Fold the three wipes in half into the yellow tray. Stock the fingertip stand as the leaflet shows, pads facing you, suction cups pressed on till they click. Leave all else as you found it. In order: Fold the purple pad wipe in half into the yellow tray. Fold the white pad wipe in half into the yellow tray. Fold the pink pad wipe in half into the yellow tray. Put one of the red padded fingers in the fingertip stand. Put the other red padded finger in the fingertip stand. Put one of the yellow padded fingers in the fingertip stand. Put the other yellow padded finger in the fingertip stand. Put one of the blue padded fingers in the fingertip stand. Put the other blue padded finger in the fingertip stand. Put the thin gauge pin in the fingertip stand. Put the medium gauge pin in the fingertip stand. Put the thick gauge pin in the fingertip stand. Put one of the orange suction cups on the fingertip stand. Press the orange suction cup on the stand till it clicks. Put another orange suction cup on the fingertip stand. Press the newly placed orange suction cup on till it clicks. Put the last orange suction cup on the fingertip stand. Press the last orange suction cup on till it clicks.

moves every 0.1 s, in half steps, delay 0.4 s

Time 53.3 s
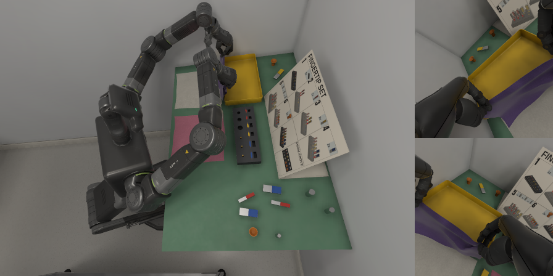C563 R495684411478596519598520509000t516542622i523556624m506556624r490542556l478542551e479646320 L494684458480598507402479500000t513453620i522458623m507443623r490457556l478458551e408662456

R538512498501500495500 L538512498501500495500e526500482
R538514498501502495500 L538514498501500495500
R539516495501502495500 L538514498500500493500
R537518496 L537516496
R537518496500502496500 L536516497500500496500
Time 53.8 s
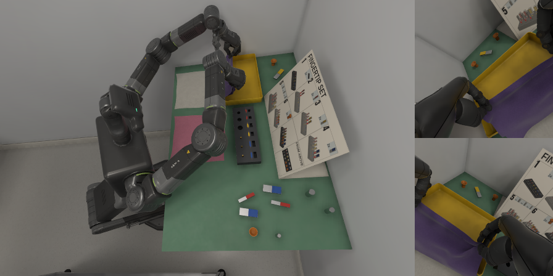C563 R505687411483597519598516509000t516542622i523556624m506556624r490542556l478542551e480648320 L504687458484598507401484501000t513453620i522458623m507443623r490457556l478458551e415664453

R536516497501502495500 L536516497501500495500
R534516498501502495500 L534518498501500495500
R533516497501500495500 L531516498501500495500
R528518497500500496500 L528516497500502496500
R524518497500500496500e503526510 L524516497500500496500
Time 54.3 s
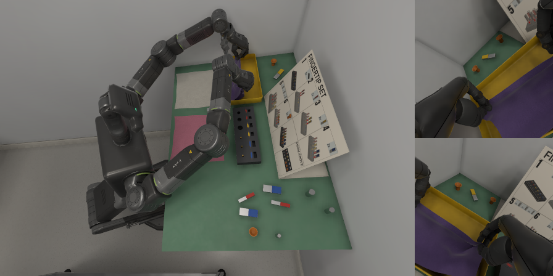C563 R515692411487597520599512508000t516542622i523556624m506556624r490542556l478542551e481652321 L514692459488599507401488501000t513453620i522458623m507443623r490457556l478458551e422665448

R520518498500502496500e503528510 L520518498501500495500
R515518498 L515518498501500495500
R510518497502502496500 L511518498
R506514499502500496500 L508516498501500497500
R505514497 L505514497501500497500
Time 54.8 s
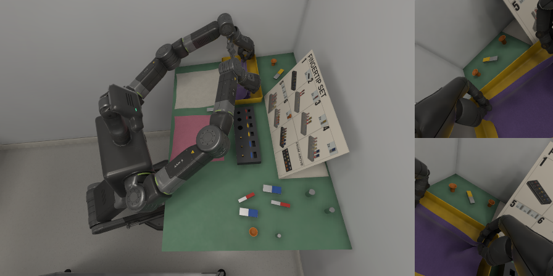C563 R522697411490598520599509507000t516542622i523556624m506556624r490542556l478542551e482656322 L521696459491599507400491501000t513453620i522458623m507443623r490457556l478458551e427667445

R505512497501500497500 L502510496
R502508496 L501506497501500497500
L501502497
L499500498499500498500
R498498497 L498498497
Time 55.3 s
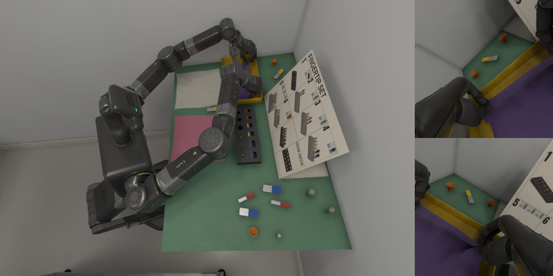C563 R525701411493598521600506507000t516542622i523556624m506556624r490542556l478542551e483659322 L524701459494600507400494501000t513453620i522458623m507443623r490457556l478458551e428669444

hold
hold
hold
hold
hold
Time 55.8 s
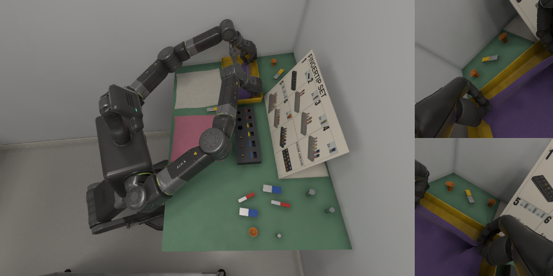C563 R525702411493598521600505507000t516542622i523556624m506556624r490542556l478542551e483660321 L524702459495600507400495501000t513453620i522458623m507443623r490457556l478458551e428670445

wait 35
R499500498499502498500 L498498497
R499504498498502497500 L496500498501500497500
R499506498 L496502498500500496500
R498506497500500496500 L497502499500500496500
R496504498 L498500497500500496500
R498502497501500497500 L498500497501500495500
R499502498e500514504 L496500498
R499502498501500497500e503520505
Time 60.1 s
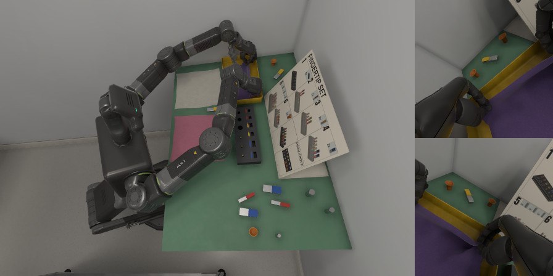C563 R525703411495598520600504506000t516542622i523556624m506556624r490542556l478542551e483660322 L524703459497600507400497501000t513453620i522458623m507443623r490457556l478458551e427671446

hold
hold
hold
hold
Lt505481490i496510495m499511495
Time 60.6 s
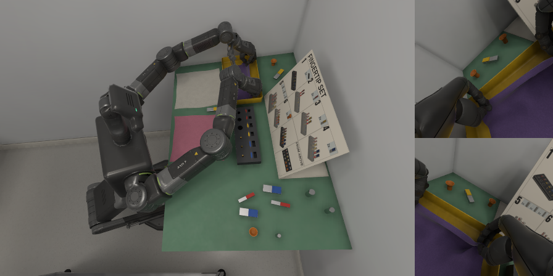C563 R525704412498598520600501506000t516542622i523556624m506556624r490542556l478542551e484662322 L524704459500600507400500501000t513453620i522458623m507443623r490457556l478458551e425673447

Lt504493497i500499500m499505498r500501502l501501503
Lt502511503i502485503m499495501r500502507l501503504
Lt502520504i502478502m500491502r500502506l500501505
L498498497t502522504i501480501m500491501l500501504
Lt501513502r500500502
Lt500503501i499496500m500499500r500500502l500500502
Lr500500502
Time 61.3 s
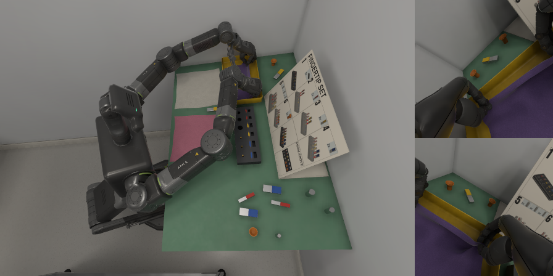C563 R525705411498598520600501506000t516542622i523556624m506556624r490542556l478542551e484663322 L524703459500600507400499501000t513454620i523454624m506441624r490458559l479460553e425672447

Lt500499500r500500502l500500502
Li500499500
Lr500501501l501500501
Lr500501501l501501501
hold
hold
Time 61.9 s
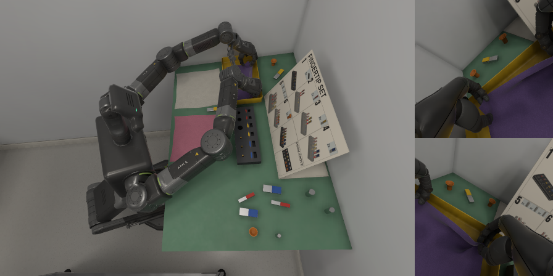C563 R525705411498598520600501506000t516542622i523556624m506556624r490542556l478542551e484663322 L524704459500600507400499501025t515473625i523434625m506433625r490459565l478460559e425673447

L498490497
L500484496499500503500i500499500
L500480496
L500480496500500504500
L500480496i501499500
L500482496
L500484496501500502500
L498486497499500503500
